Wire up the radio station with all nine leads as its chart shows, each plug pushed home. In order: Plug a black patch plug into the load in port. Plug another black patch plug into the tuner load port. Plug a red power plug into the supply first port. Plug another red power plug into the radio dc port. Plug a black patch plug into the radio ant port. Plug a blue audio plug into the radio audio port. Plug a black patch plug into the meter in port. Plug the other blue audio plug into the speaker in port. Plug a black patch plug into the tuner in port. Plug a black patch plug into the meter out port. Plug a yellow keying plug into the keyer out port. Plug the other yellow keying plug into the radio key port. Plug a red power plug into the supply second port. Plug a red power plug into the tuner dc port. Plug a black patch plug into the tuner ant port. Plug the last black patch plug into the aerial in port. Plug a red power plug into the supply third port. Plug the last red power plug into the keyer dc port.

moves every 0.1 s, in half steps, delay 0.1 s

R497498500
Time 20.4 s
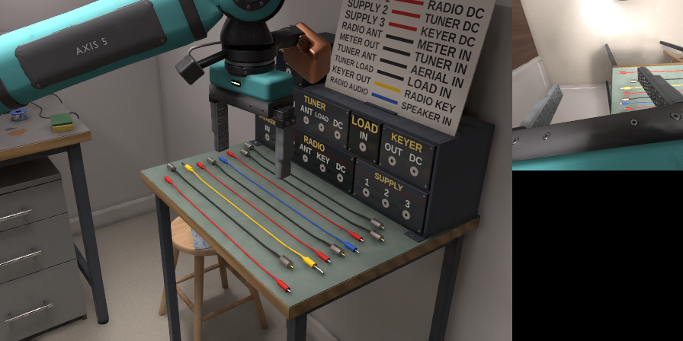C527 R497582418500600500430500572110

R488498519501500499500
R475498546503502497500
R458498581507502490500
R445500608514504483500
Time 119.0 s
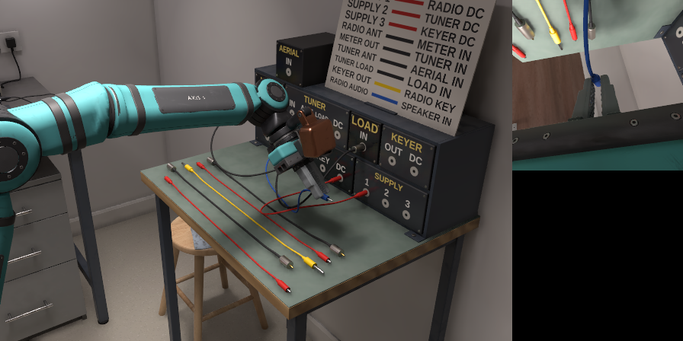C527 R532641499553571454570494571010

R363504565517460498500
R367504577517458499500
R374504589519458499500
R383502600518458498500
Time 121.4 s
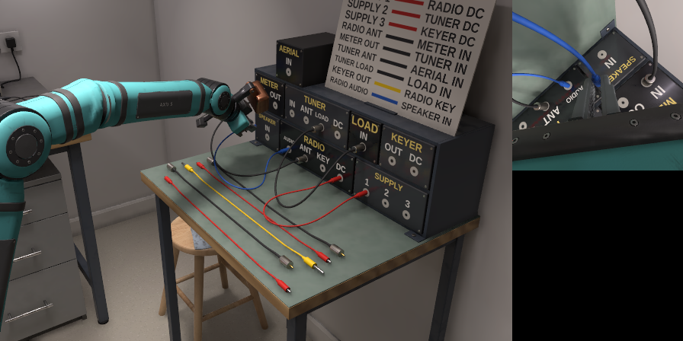C527 R498648612543560568456449574010

R511586576
R509568559
R507540536
hold
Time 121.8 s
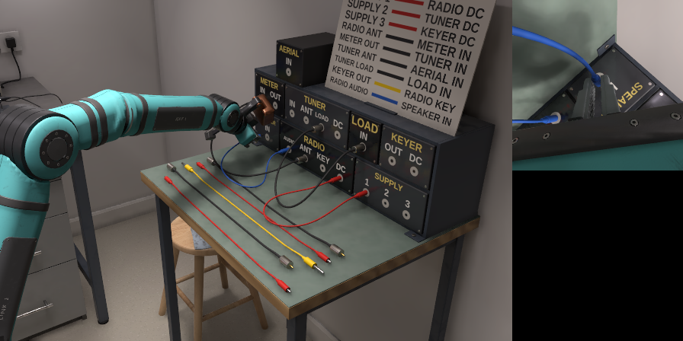C527 R500661625541558570453447571010

hold
R500500500
hold
hold
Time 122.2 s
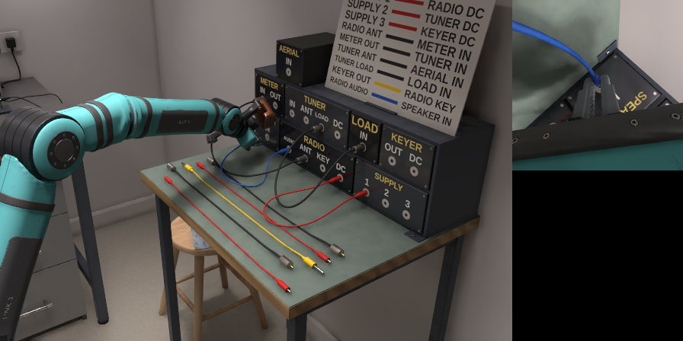C527 R501664627541558570453447571010

hold
hold
R501496496
R502494494
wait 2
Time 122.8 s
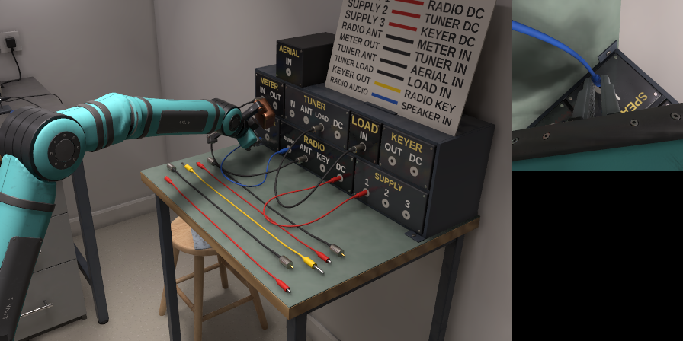C527 R501664627541558570453447571010

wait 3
R504496501
R509496504
R514498507
R513498509
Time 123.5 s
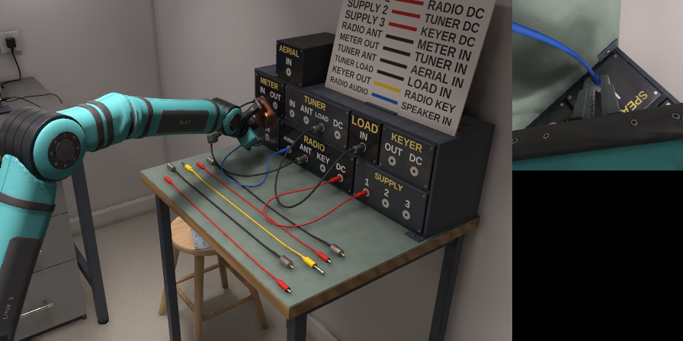C527 R501664627541558570453447571010

R515496510
R516494508
R518496509
R518498509
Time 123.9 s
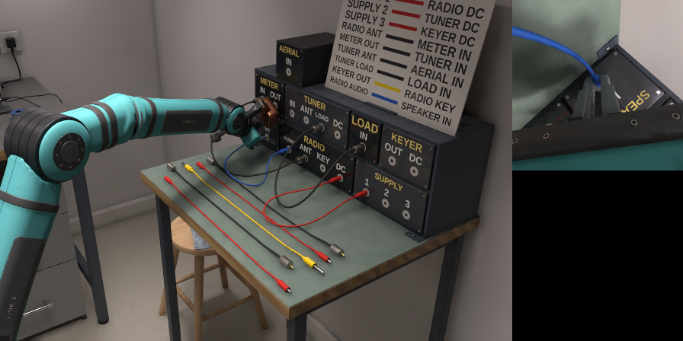C527 R504664629541558570453447571010

R519500510
R519500510
R518500509
hold
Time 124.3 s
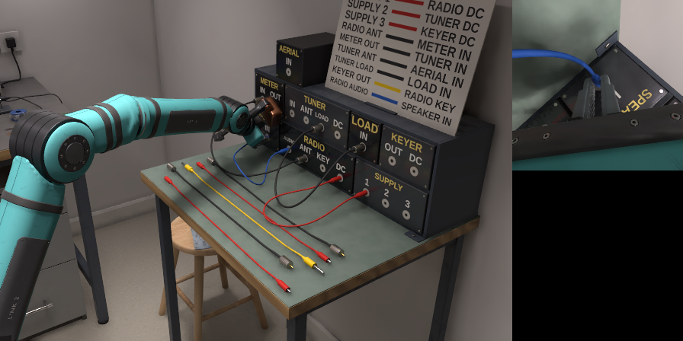C527 R506664630540559570453447571011

R507498504
R503498502
R502496501
hold
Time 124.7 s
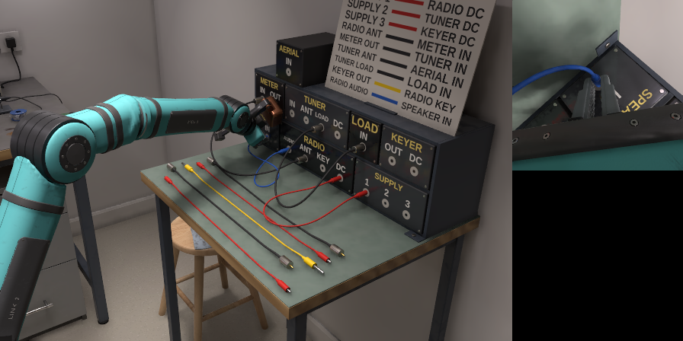C527 R506664630540559570453447571010

hold
R499496497500500500500
hold
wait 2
R499496497500500500516
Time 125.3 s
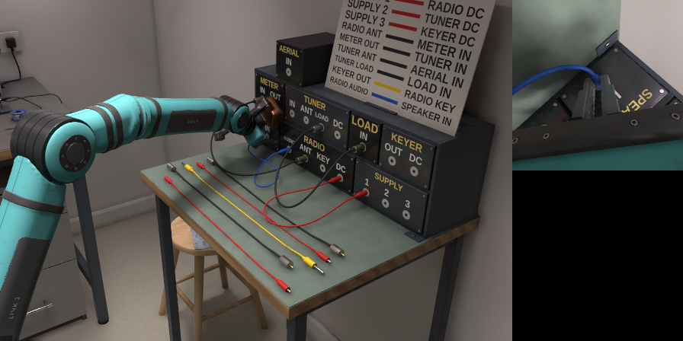C527 R506664630540559570453447571010

hold
hold
hold
R501494496
R498478482503502499500
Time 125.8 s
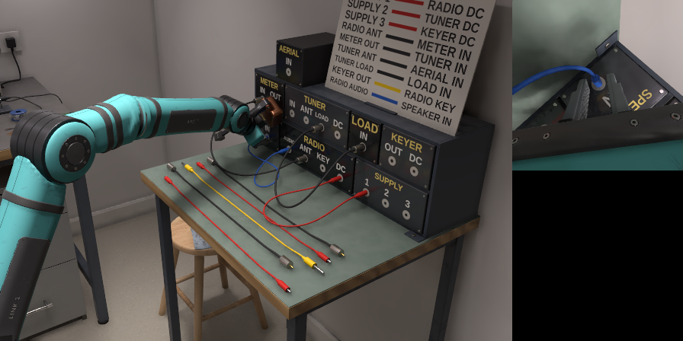C527 R506664630540559570453447571026

R494456462
R495426442
R500402428500498500500
R502396425499492497500
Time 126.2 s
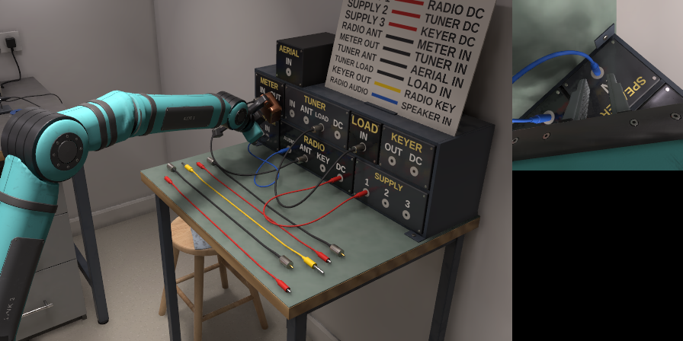C527 R505657625541558570453447571026

R500402428497482493500
R488428443498470489500
R480456459496462485500
R471482472498456483500
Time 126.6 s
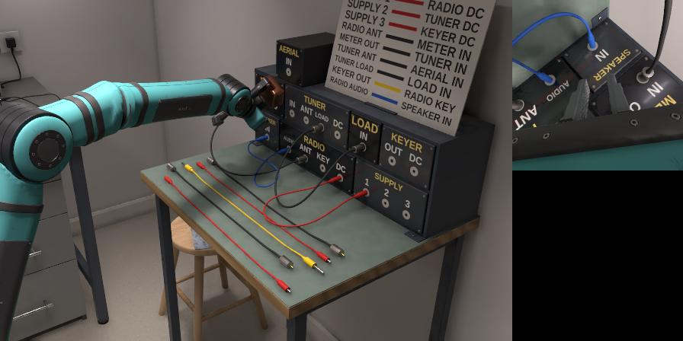C527 R504644615536558573445449566026

R466494481497454482500
R465496481499454482500
R463496482497454481500
R463498480498452481500
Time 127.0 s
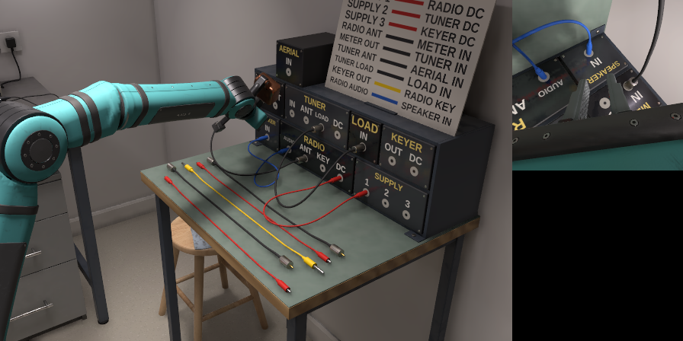C527 R500643612523556580426457552026

R462498482497452481500
R461498480496452481500
R462500480498454481500
R463500478497454482500
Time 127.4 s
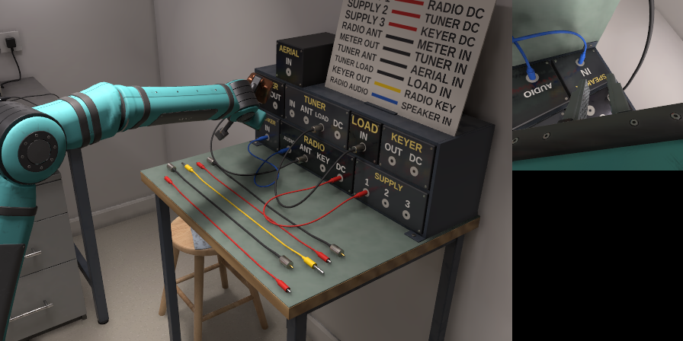C527 R494643609508556582412466532026

R464500478498452482500
R463500478497452482500
R463500478497452482500
R463502478496454482500
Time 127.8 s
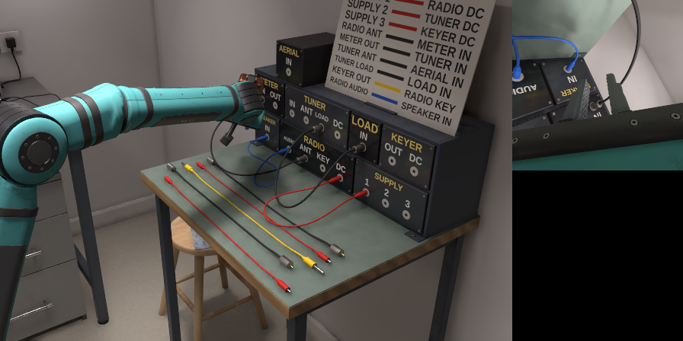C527 R488644606493557582403476509026

R463502478497454482500
R462502476496454482500
R463502476497452482500
R465502476496452481500
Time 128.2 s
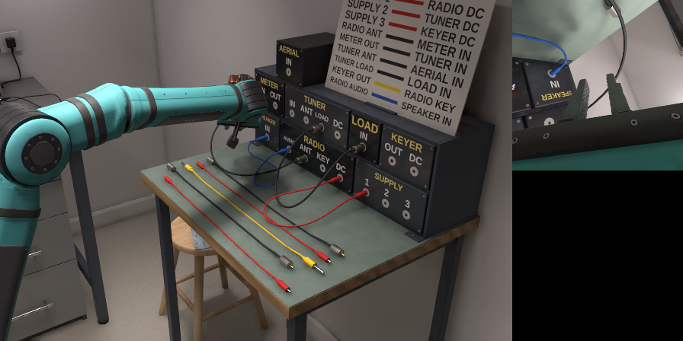C527 R483644603479560577402485485026

R464502475495452483500
R465502477496454483500
R466502476497456484500
R469502480497460486500
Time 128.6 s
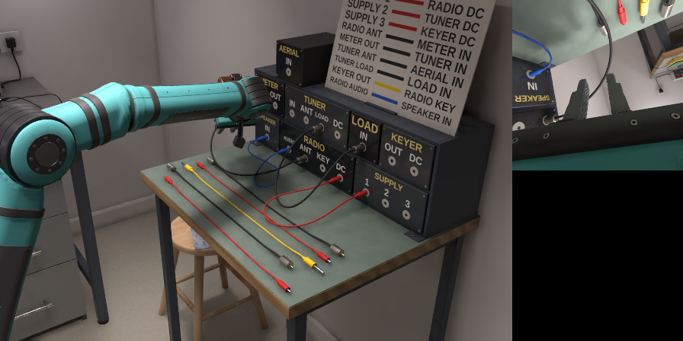C527 R477645599467565569408494461026

R475500482497466488500
R482498486498476490500
hold
hold
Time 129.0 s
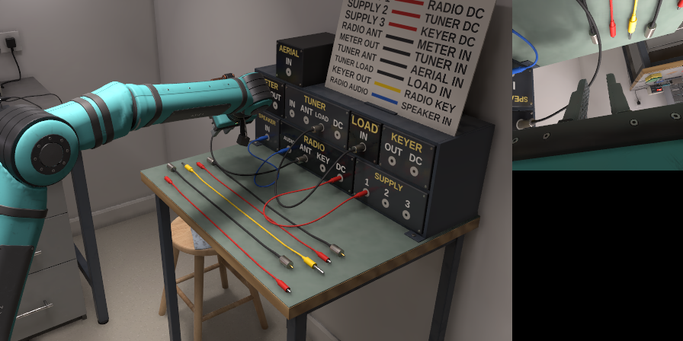C527 R474645597460568562416500446026

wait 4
R498498499
hold
hold
R473504504
R447508508
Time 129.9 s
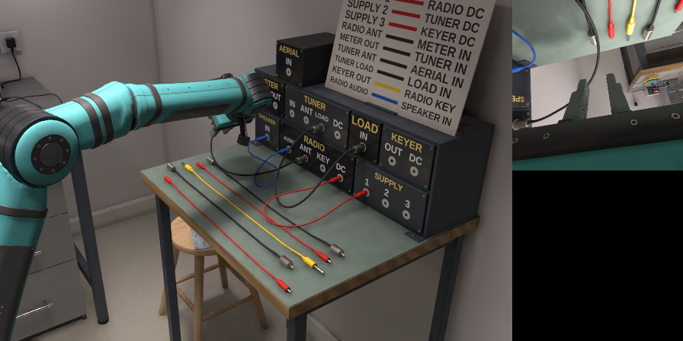C527 R473646597459568561417500445026

R423512511
R417516512
R430536511
R452556507
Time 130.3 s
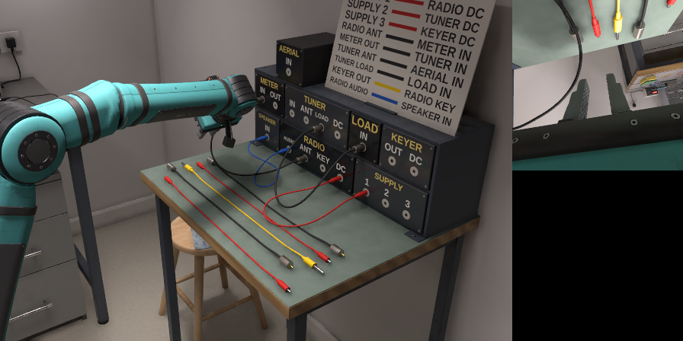C527 R463648599460568561417500445026

R473572504
R490582501
R507578504
R521570512
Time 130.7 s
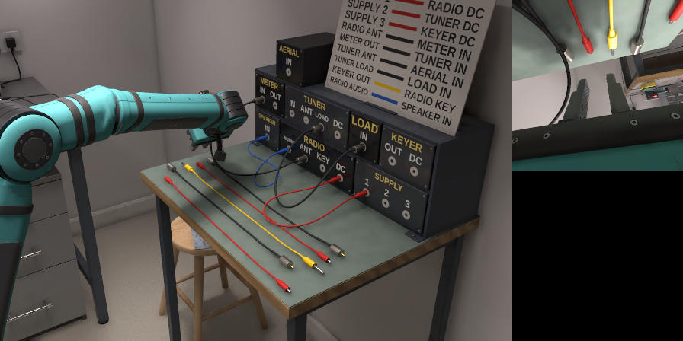C527 R458659600459568561417500445026

R539550524
R553534533
R546530528
R529532517
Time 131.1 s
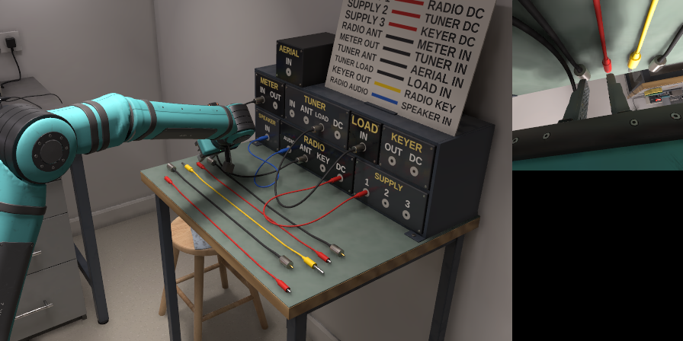C527 R464667604459568561417500445026

R512528508
R503514502
hold
hold
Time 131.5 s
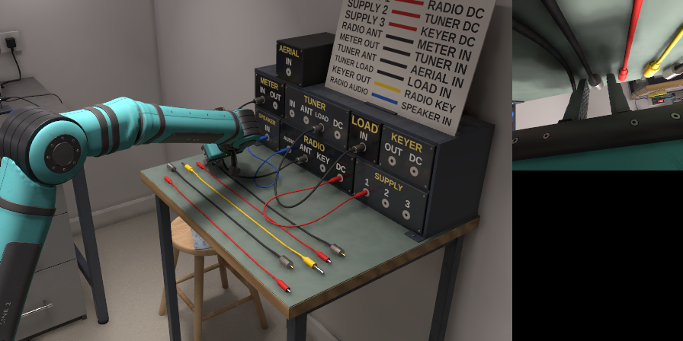C527 R467671605459568561417500445026

hold
hold
R498498499500500500473
hold
hold
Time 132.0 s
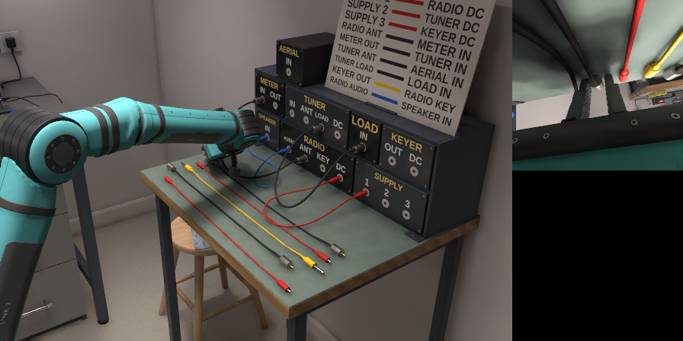C527 R467672605459568561417500445017

hold
R493484493
R478458483
R463426473
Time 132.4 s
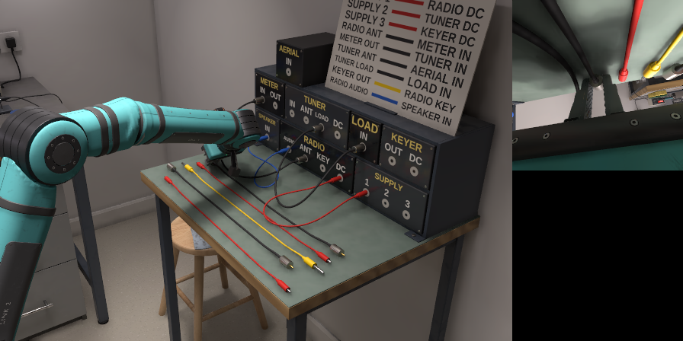C527 R466671605459568561417500445016

R451396465
R448384458500506500500
R453382452500516500500
R456398443500528500500
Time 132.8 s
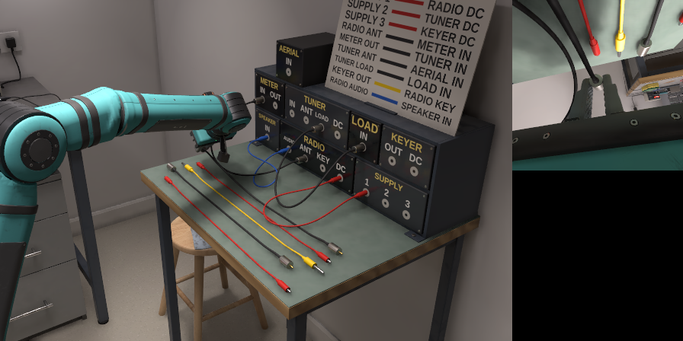C527 R459657600460568561416500446016

R462420433500538500500
R470442425500544500500
R479456422500548500500
R496464424500550500500
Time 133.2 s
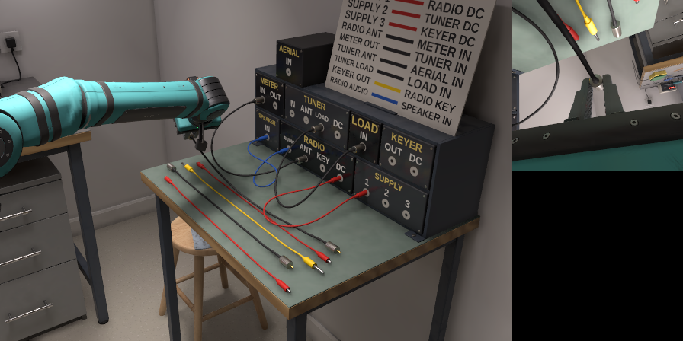C527 R454645591473568568407500463016

R514466431500550500500
R537466444501552498500
R559468464500550498500
R575468483500550498500
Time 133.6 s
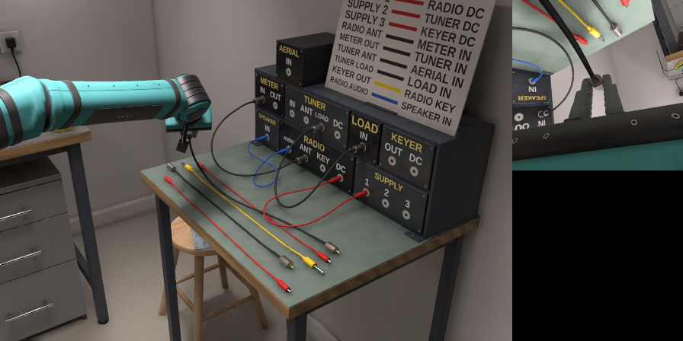C527 R456640580492568573401500489016

R586474500500550500500
R592476515500552500500
R594480525500552498500
R593484531500552498500
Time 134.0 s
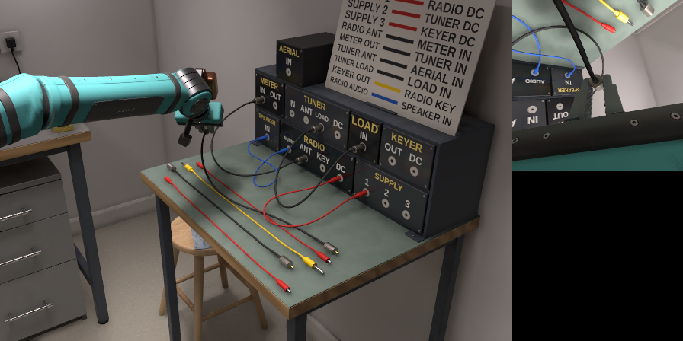C527 R469636581511568572401499516016

R592488535502550498500
R593492537501550498500
R592492540501550497500
R591496540499550498500
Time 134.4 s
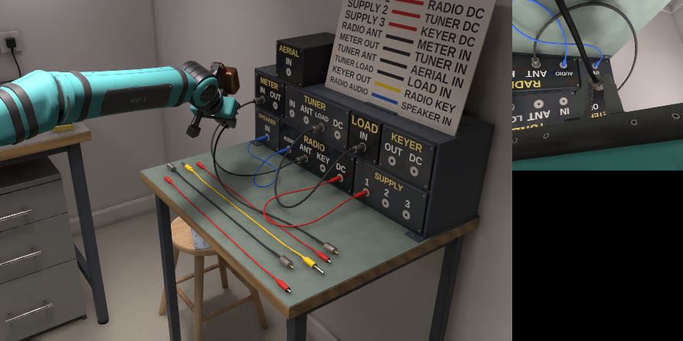C527 R484635586530568566409500542016

R589496540499552498500
R589498541502552499500
R590498540502552499500
R592498542502550499500
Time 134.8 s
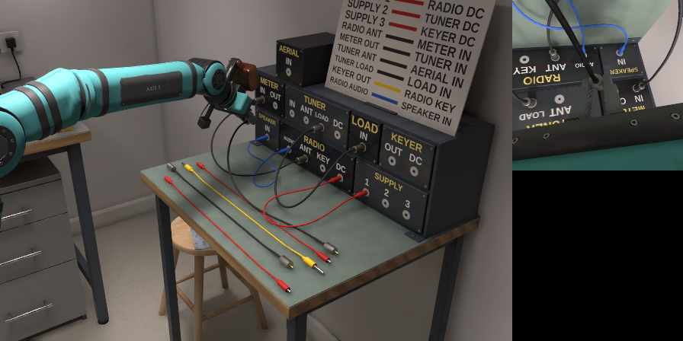C527 R498635592547568556424500565016

R595500546500546497500
R591504547500536497500
R580506542500526497500
R557504531
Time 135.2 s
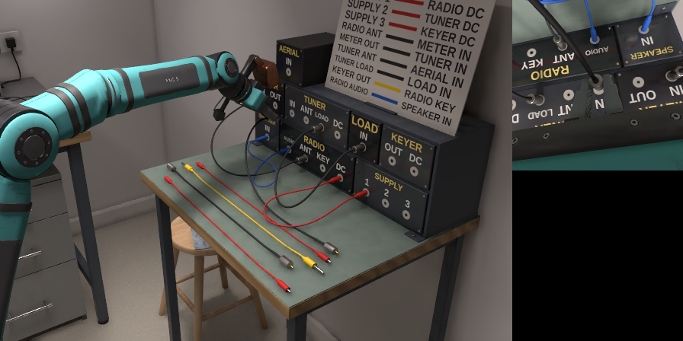C527 R512635600559568543441500580016

R533500516
hold
hold
R501496498
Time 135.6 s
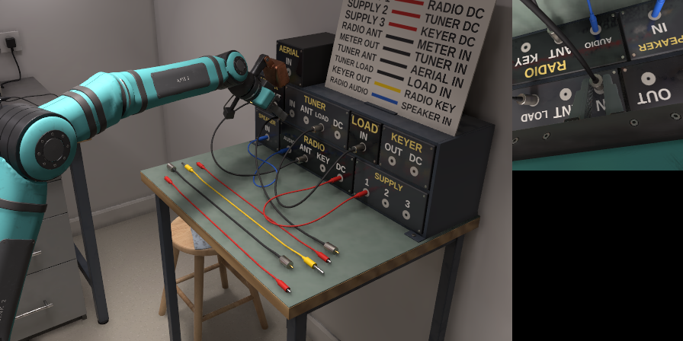C527 R518636603561568541444501583016

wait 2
R506498502502502501500
R511498505
R514498507
R514498507
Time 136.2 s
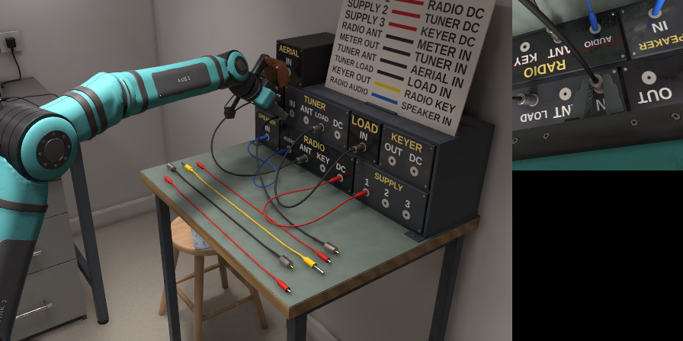C527 R519636603561568541445500583016

R514498507
R514498507
R518500509
R519500510
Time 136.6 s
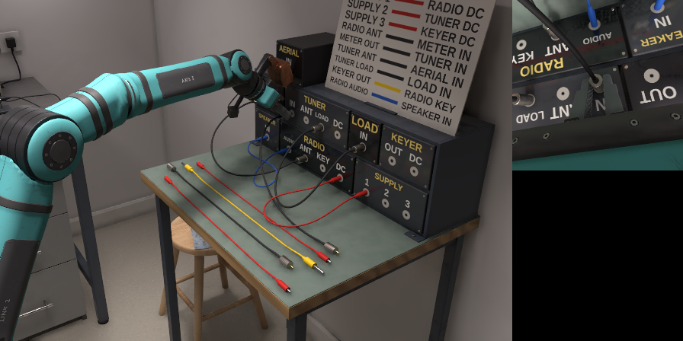C527 R521636605561568540445500584016

R521502512
R523502513
hold
hold
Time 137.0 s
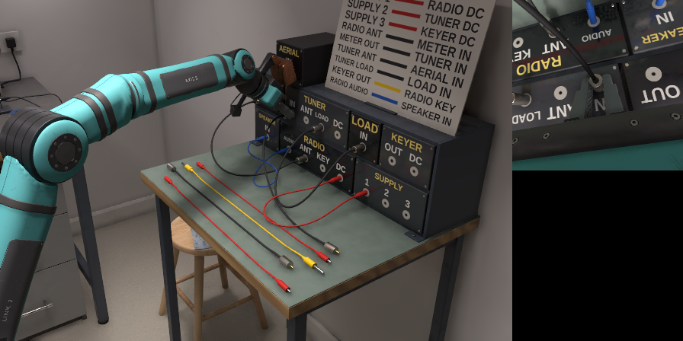C527 R522636606561569540445500584016

R508500506
R503498502
R502498501
R503498499
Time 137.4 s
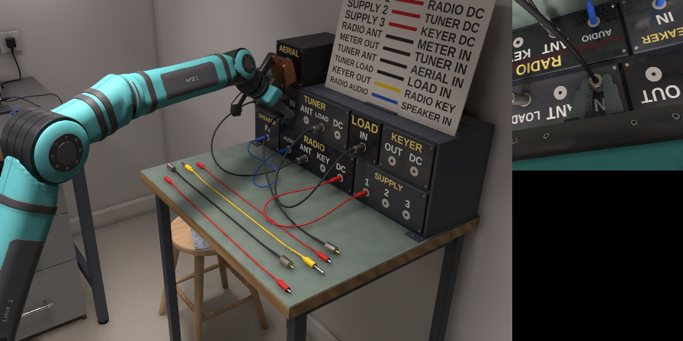C527 R522636606561569540445500583016

hold
hold
R499496497500500500500
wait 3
R499496497500500500510
hold
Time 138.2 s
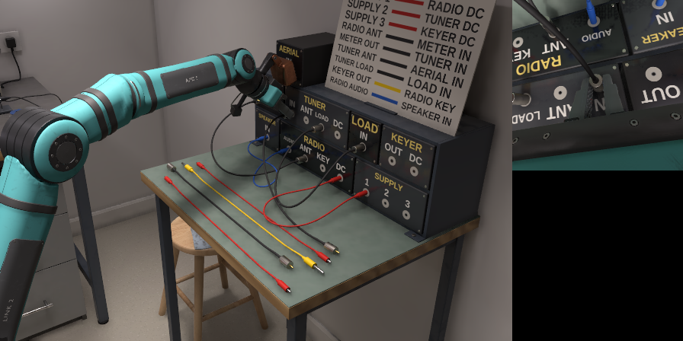C527 R522636606561569540445500583016

hold
hold
R498496496
R489476488501502498500
R478452478
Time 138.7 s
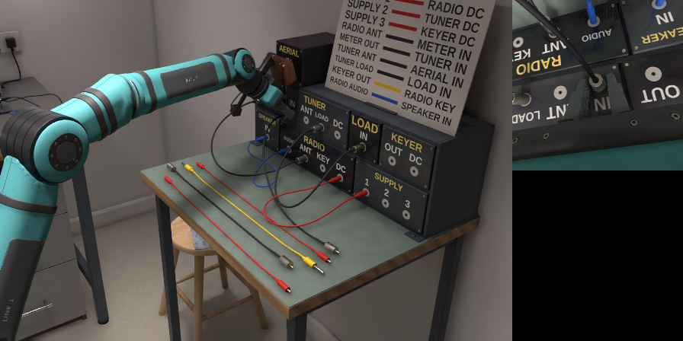C527 R522636606561569540445500583026

R475434455501512498500
R479428429501524498500
R492448409500538500500
R504470400500546500500
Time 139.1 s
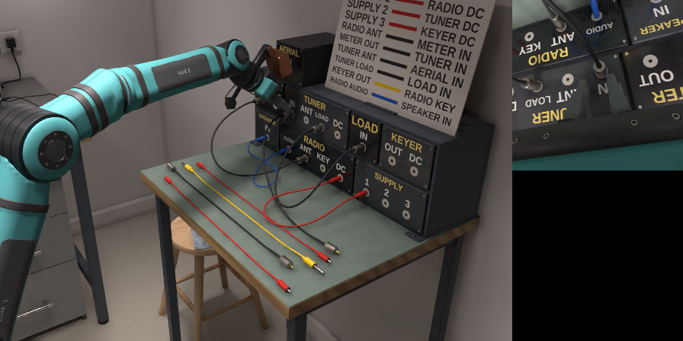C527 R519628600563568537449500586026

R512492396500550500500
R519506394500550500500
R519512392500552500500
R520516391500552500500
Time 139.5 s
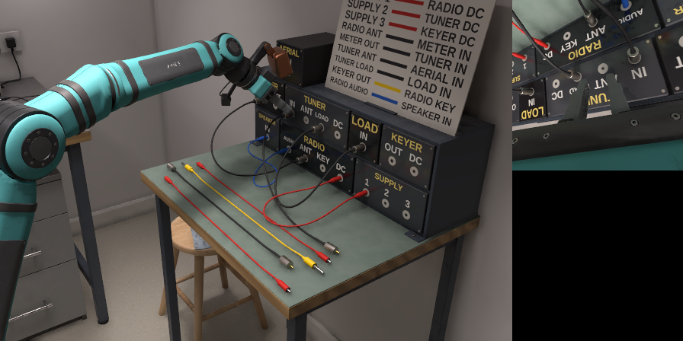C527 R520625585570568521471500596026

R519518391500552500500
R517518391500552500500
R515518393498552500500
R514518392498552500500
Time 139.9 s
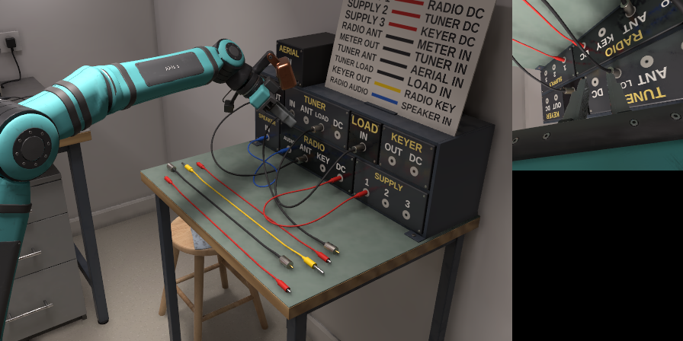C527 R523628569573568502498499600026

R513518395498552500500
R514518394498554500500
R513520394498554500500
R514520393498554501500
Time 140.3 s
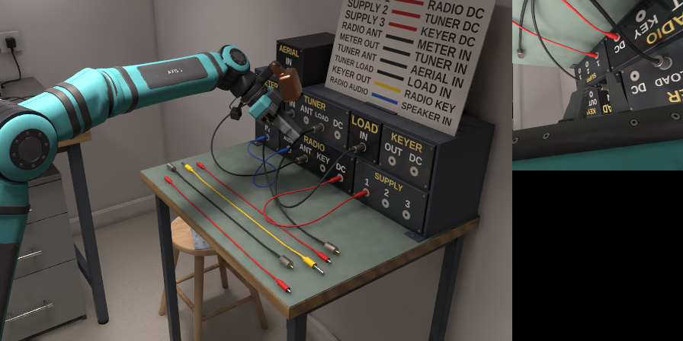C527 R525631553571568482525499597026

R513520394500552500500
R510518394500552500500
R510520394498552501500
R508520395498552501500
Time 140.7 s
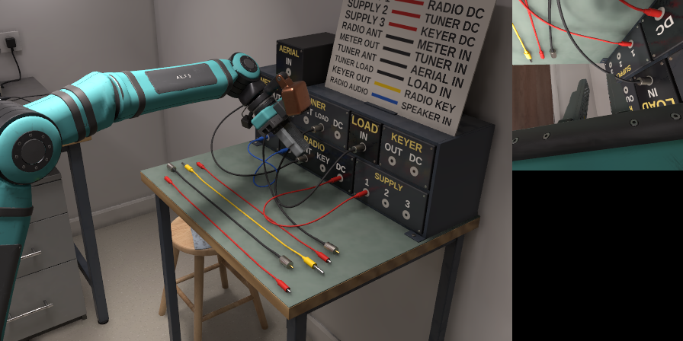C527 R527634537563568463551499586026

R509526397498552501500
R509530399498550501500
R507536410499546501500
R506538425499538501500
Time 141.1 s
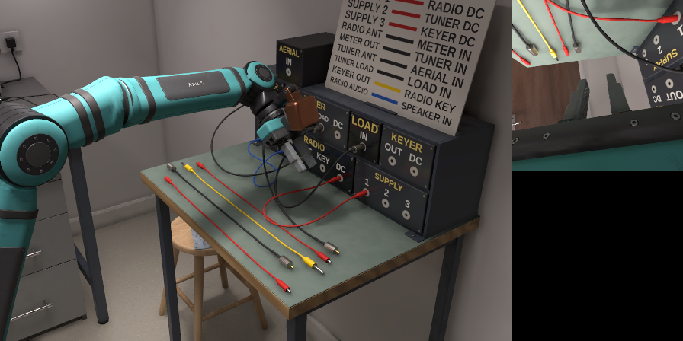C527 R529638521551568447572500569026

R503530450500526500500
R502518471
hold
hold
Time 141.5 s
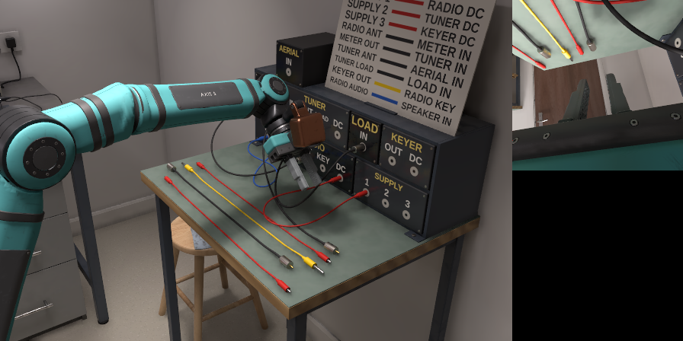C527 R530643512541568440583500556026

hold
hold
R513500470500496500500
R529504442500492500500
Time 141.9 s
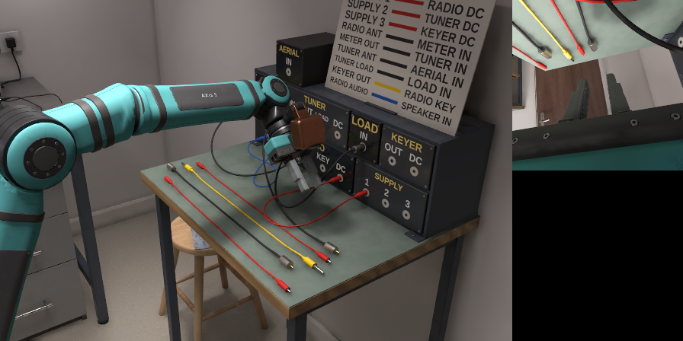C527 R530644511541568439583500556026

R544516414500490500500
R547532406500488500500
R537566428500490500500
R522596457
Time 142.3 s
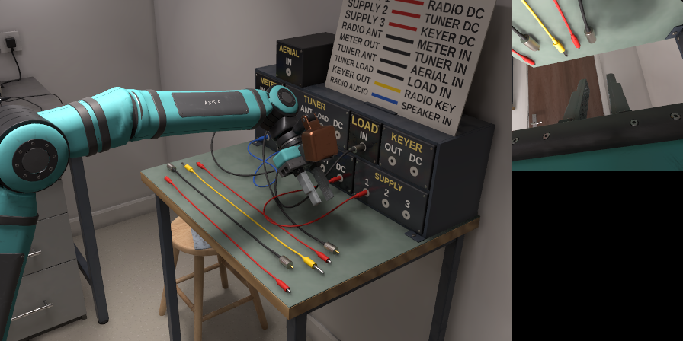C527 R536647499544568441580500560026

R511614478
R506614489
R506596489
R503572490
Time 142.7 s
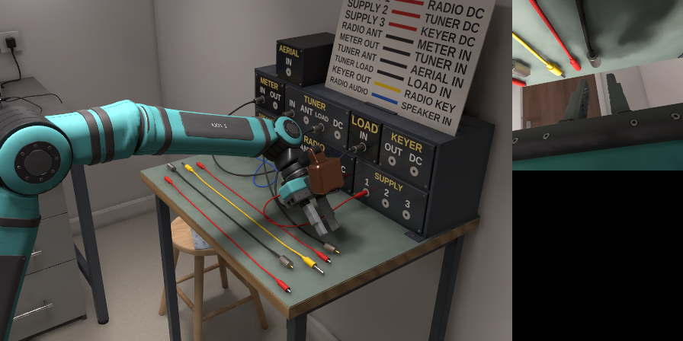C527 R539664495545568442579500561026

R502544491
hold
hold
hold
